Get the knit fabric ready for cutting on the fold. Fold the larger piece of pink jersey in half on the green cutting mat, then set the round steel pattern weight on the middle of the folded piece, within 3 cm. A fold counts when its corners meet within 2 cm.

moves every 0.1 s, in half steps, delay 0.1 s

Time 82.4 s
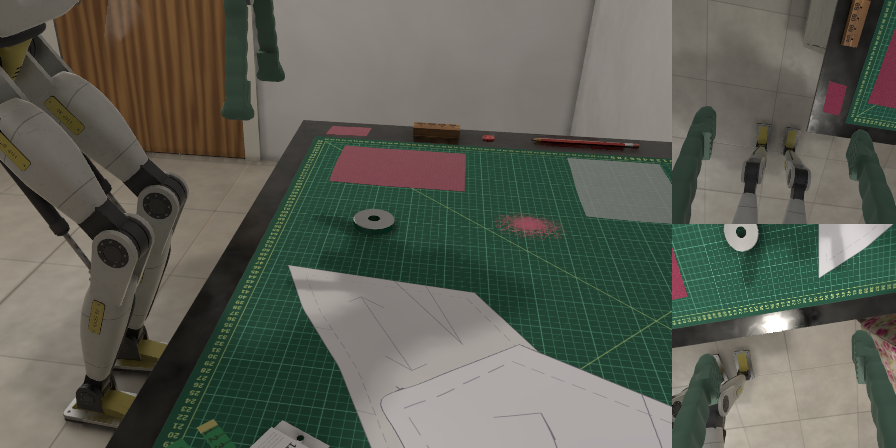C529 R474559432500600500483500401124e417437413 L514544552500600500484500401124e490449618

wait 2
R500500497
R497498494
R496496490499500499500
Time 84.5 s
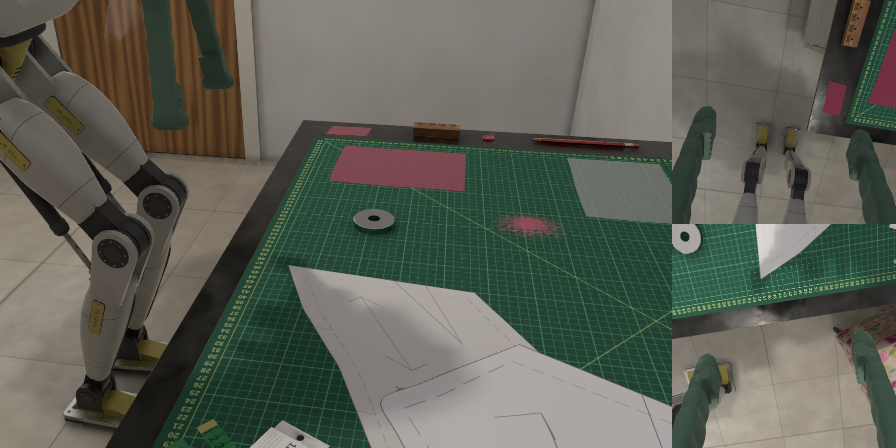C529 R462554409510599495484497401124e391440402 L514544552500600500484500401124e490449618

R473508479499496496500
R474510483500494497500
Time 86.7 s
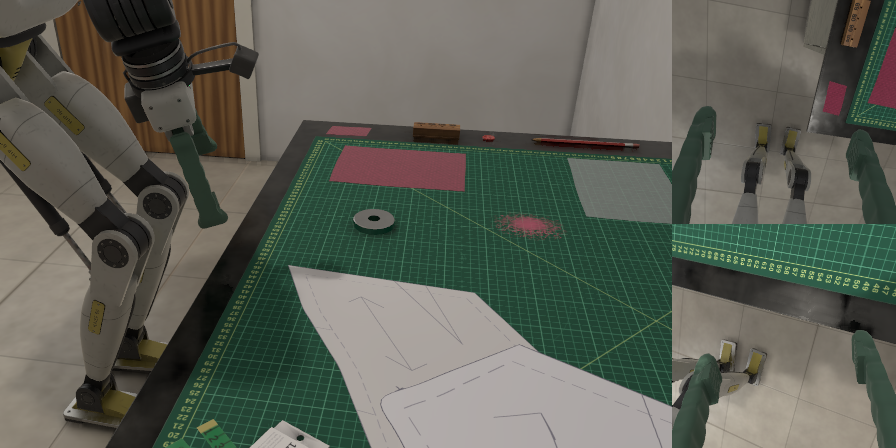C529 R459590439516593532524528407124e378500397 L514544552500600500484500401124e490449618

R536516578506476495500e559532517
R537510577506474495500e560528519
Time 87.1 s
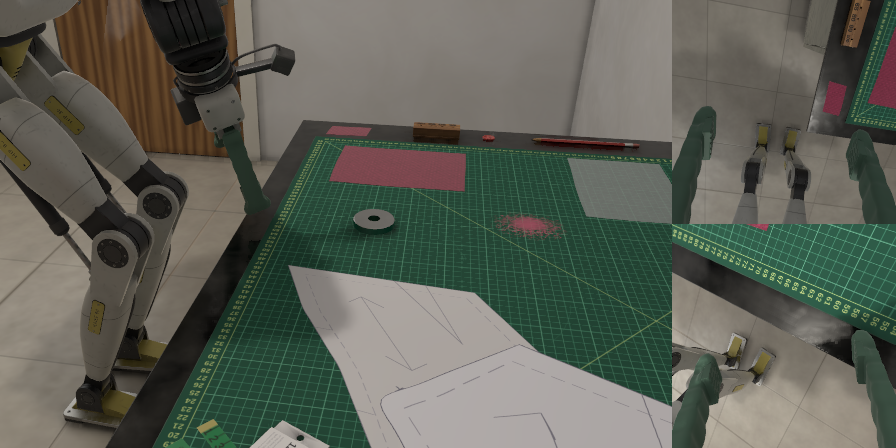C529 R466593456512591540542531415124e391508401 L514544552500600500484500401124e490449618

R532502571500472494500e567512523
R531500567500472494500e565508524
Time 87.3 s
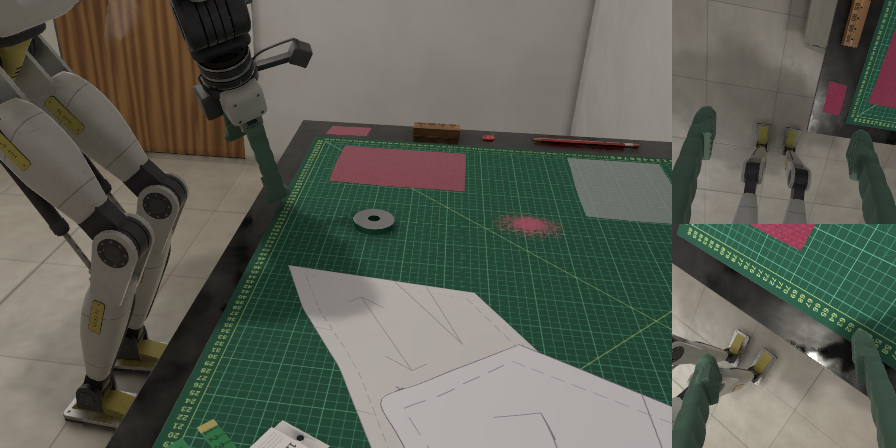C529 R470594464510590541551531420124e398510403 L514544552500600500484500401124e490449618

R528496561499474496500e567502526
R527496557497474497500e567496526
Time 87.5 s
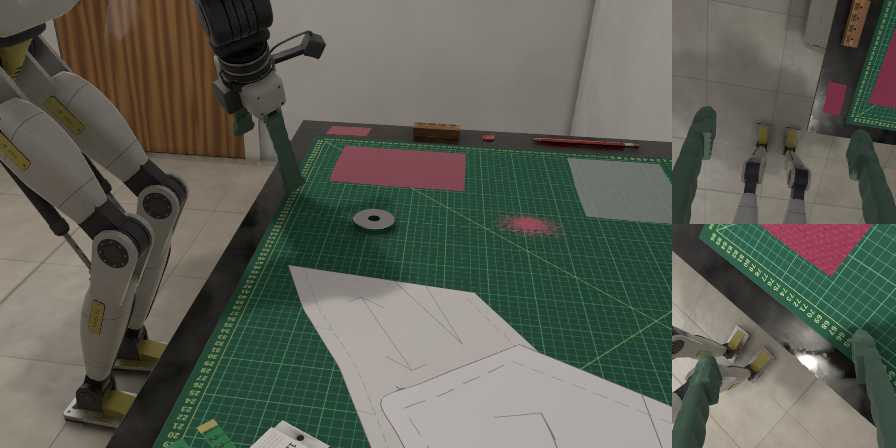C529 R474594472507590542560530426124e405511406 L514544552500600500484500401124e490449618

R527496551496474496500e565490527
R525496545493476495500e562486527
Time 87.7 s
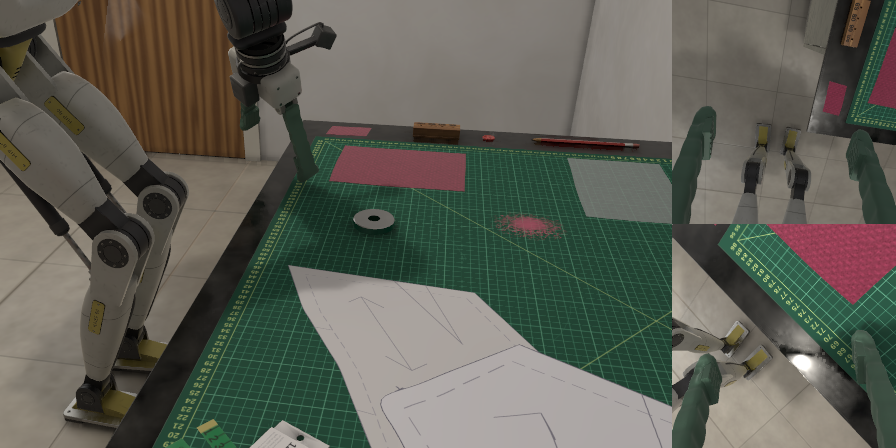C529 R477593478504591542568529432124e413511409 L514544552500600500484500401124e490449618

R524496538492476497500e561480529
R521494532492476497500e558478528
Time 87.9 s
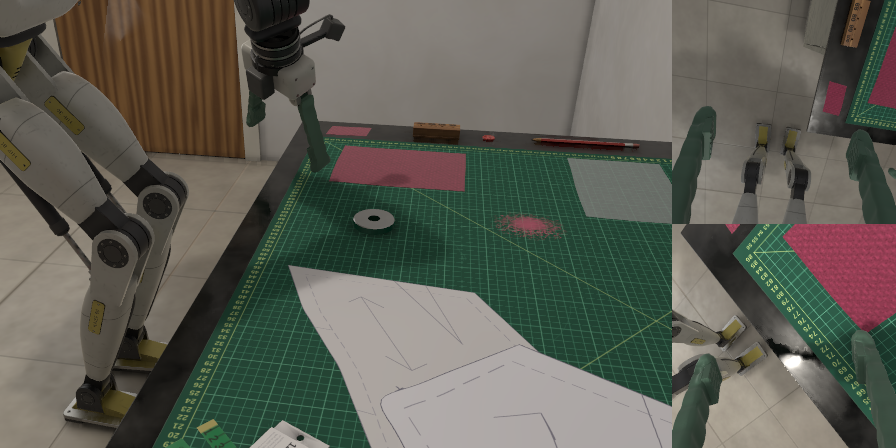C529 R480593483502592540574526438124e420509412 L514544552500600500484500401124e490449618

R523492528492478497500e555474528
R520494522489480497500e552474528
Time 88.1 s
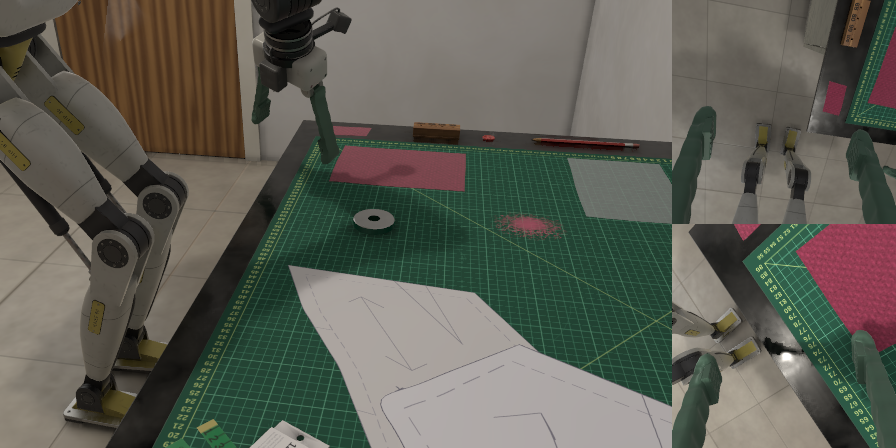C529 R481593486500592538579524443124e427507415 L514544552500600500484500401124e490449618

R522492518489480497500e550470528
R521492514489480497500e547466528
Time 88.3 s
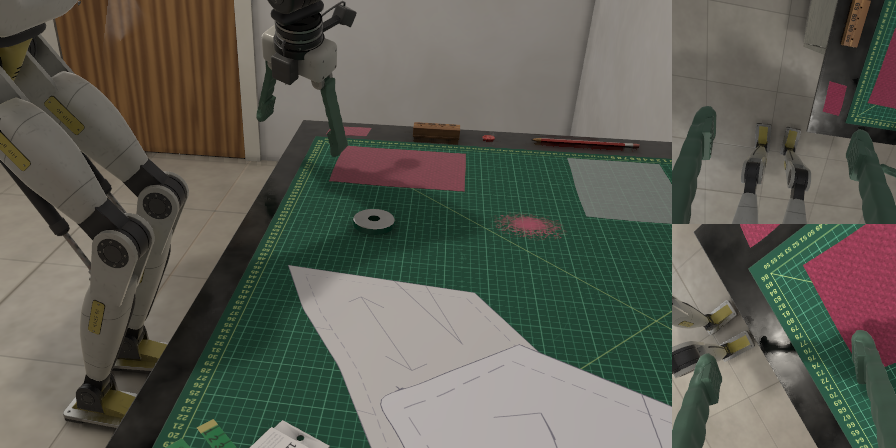C529 R484592490498594534585520450124e432504418 L514544552500600500484500401124e490449618

R522490510489482497500e542468529
R521490505487484495500e538470527
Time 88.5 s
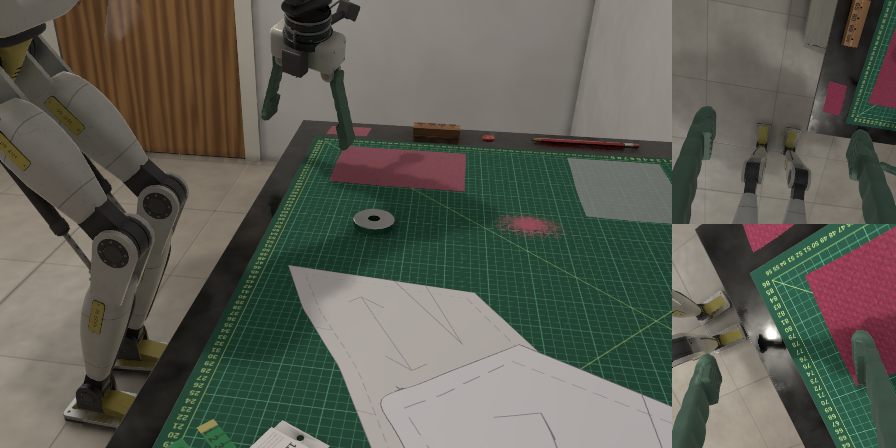C529 R487591491496595529588517456124e438500422 L514544552500600500484500401124e490449618

R521490502487484495500e534470526
R520488501487484495500e534466526
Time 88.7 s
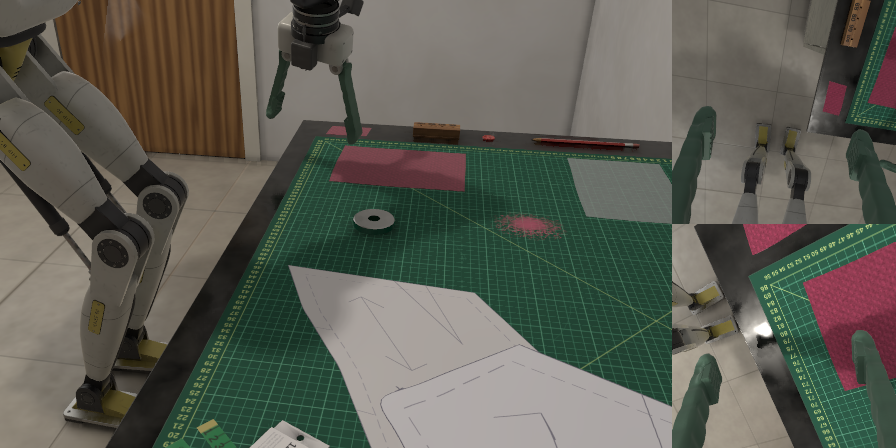C529 R489590492496597525591514461124e442497425 L514544552500600500484500401124e490449618

R520486498489486497500e531466526
R520488495487488498500e527466524
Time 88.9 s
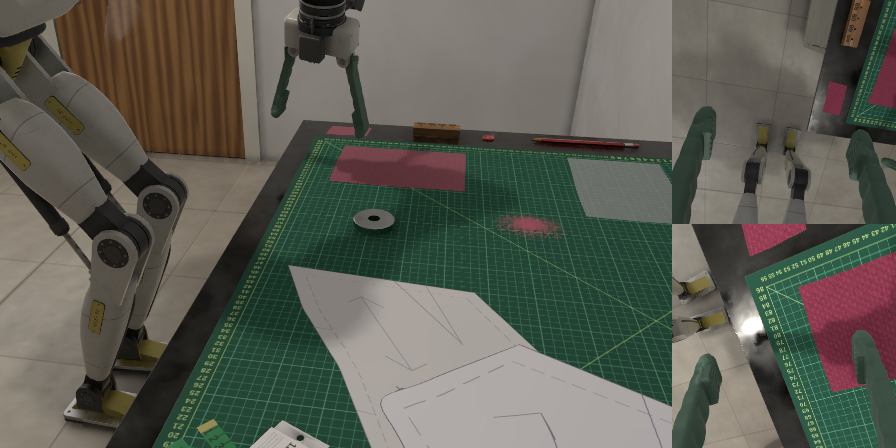C529 R491588492496598520594510467124e445493427 L514544552500600500484500401124e490449618

R519488494489488497500e524470524
R517488492489488497500e522470521
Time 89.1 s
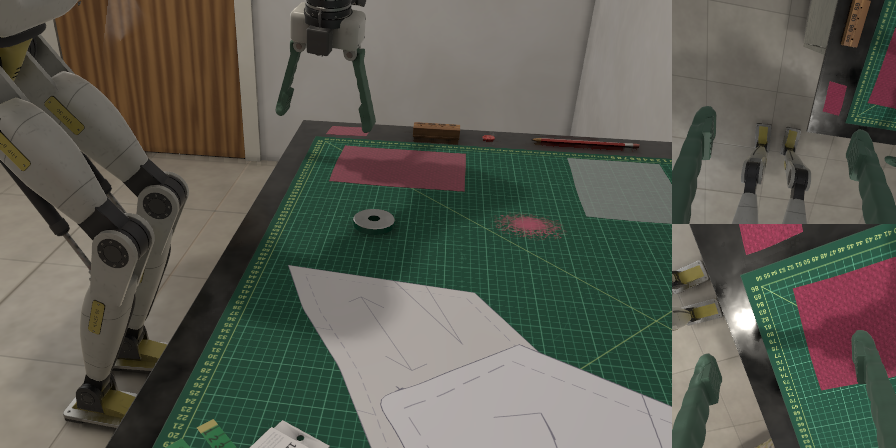C529 R494587491497599515595508471124e449490430 L514544552500600500484500401124e490449618

R517488492489490497500e519474521
R515490492490492498500e516478518
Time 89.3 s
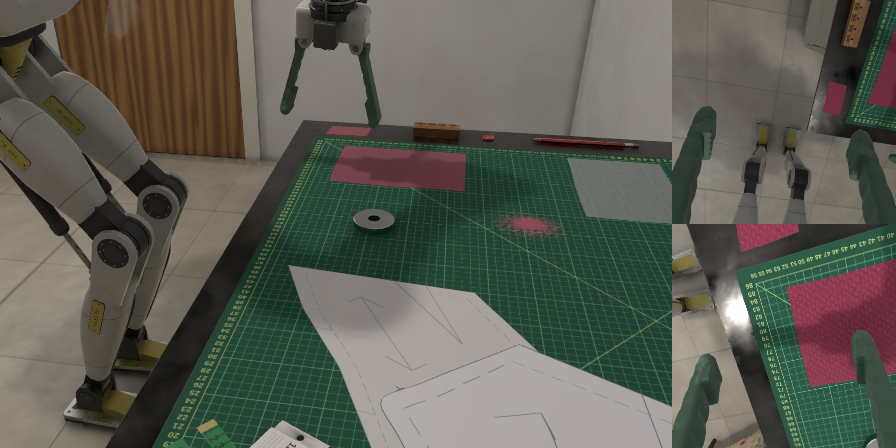C529 R496586491497599511597505475124e451486432 L514544552500600500484500401124e490449618

R515488492492494497500e513478515
R512490492492494497500e511480515
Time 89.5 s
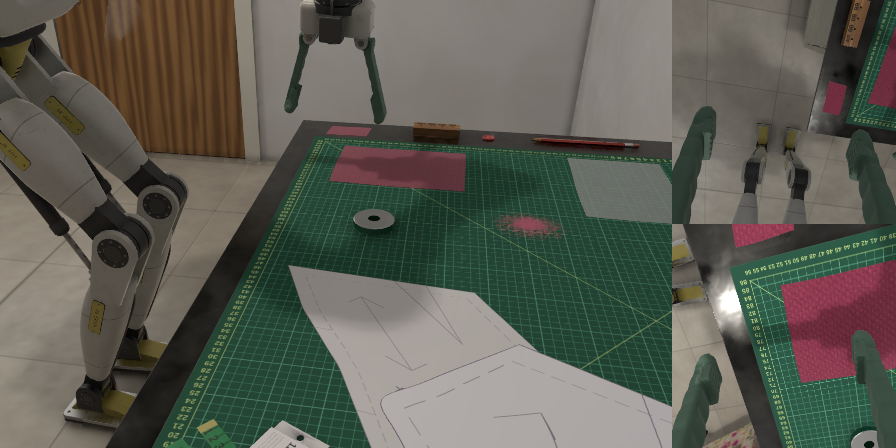C529 R497585490498600508597504477124e453484434 L514544552500600500484500401124e490449618

R510490493493494498500e511482515
R510492493493496498500e508486512
